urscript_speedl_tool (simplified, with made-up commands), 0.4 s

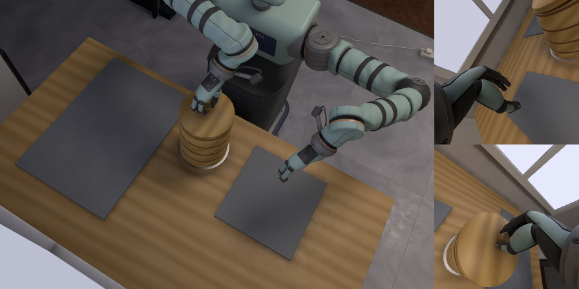R 33 842 524, 4 100 4, -79 6 -61, 15, tips 13 25 104, 19 53 105, 3 52 105. L 256 895 374, 0 100 0, 82 0 57, 38, tips 13 -14 105, 18 -65 106, 3 -64 105. Base. Camera 1916, 6 89 44, 100 -7 0

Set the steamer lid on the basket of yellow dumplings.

right: speedl(in_tool([-0.004, -0.001, 0.009, -0.11, 0.00, 0.00]), a=5)
right: rq_move(254)
right: set_thumb([0.000, 0.000, 0.000])
right: set_index([0.000, 0.000, 0.000])
right: set_middle([0.000, 0.000, 0.000])
left: speedl(in_tool([0.000, 0.000, 0.000, 0.00, 0.00, 0.00]), a=5)
left: rq_move(135)
left: set_thumb([0.000, 0.000, 0.000])
left: set_index([0.000, 0.000, 0.000])
left: set_middle([0.000, 0.000, 0.000])
set_base([0.000, 0.000, 0.000])
